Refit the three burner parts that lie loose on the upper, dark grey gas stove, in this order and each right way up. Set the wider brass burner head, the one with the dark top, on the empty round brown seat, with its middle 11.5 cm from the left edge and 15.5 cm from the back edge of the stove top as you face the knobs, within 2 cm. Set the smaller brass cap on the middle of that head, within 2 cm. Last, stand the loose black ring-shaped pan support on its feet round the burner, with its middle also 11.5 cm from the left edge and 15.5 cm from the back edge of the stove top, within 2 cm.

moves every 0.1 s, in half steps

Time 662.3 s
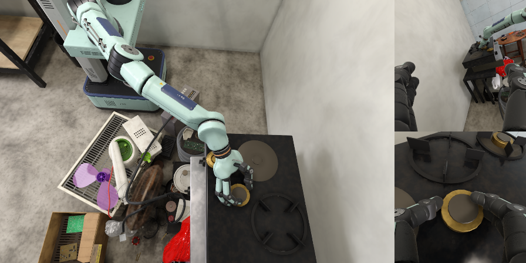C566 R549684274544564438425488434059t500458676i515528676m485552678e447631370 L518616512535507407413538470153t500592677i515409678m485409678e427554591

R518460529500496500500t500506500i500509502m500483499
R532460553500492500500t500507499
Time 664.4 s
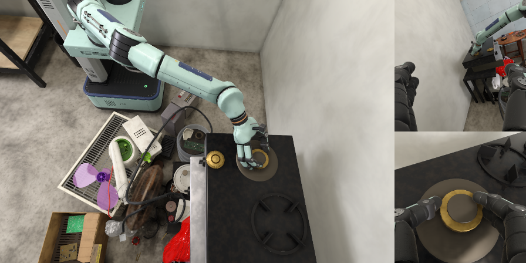C566 R570684308555564446438489423062t500456677i515531676m485551679e451620375 L517616513535507407413538470153t500592677i515409678m485409678e427554591

hold
Ri500502500m500501500
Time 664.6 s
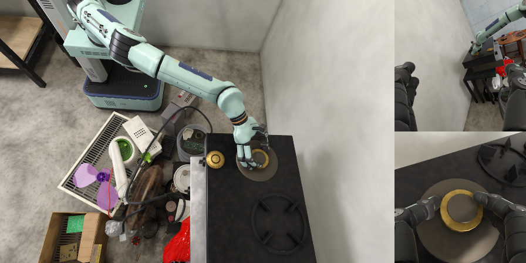C566 R570684308555564446438489423065t500454677i515531676m485552679e451620375 L517616513535507407413538470153t500592677i515409678m485409678e427554591

Rt500499500i500502500m500501500
Rt500497500i500504500m500503500
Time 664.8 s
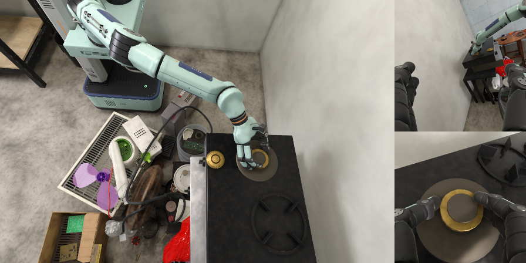C566 R570684308555564446438489423066t500454677i515533676m485553679e451620375 L517616513535507407413538470153t500592677i515409678m485409678e427554591

Rt500493500i500510501m500507500
Rt500490500i500517502m500509500
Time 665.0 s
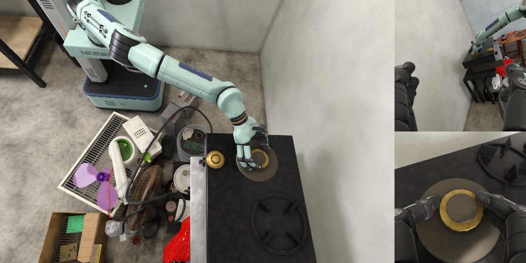C566 R570684308555564446438489423074t500450677i515538677m485556679e451620375 L517616513535507407413538470153t500592677i515409678m485409678e427554591

R500500500t500490500i500520502m500510500
Ri500516501m500506500
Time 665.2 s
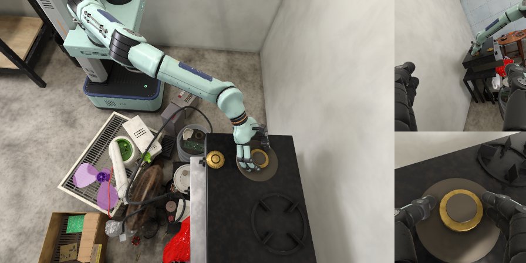C566 R570685308555564446438489423090t500444677i515550679m485562679e451620375 L517616513535507407413538470153t500592677i515409678m485409678e427554591

R500498500t500497500m500502500
R496486502m500499500e493494496
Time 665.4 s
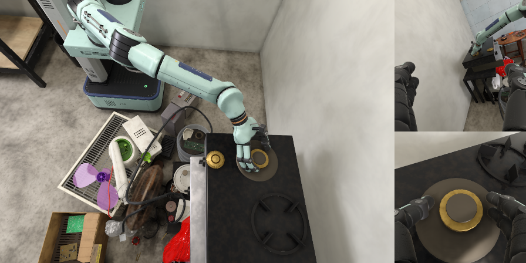C566 R570684308555564446438489423095t500442677i515556679m485563679e451620375 L517616513535507407413538470153t500592677i515409678m485409678e427554591

R489468507t500501500i500499500m500501500e485478494
R466456510501504503500t500504500i500497500m500498500
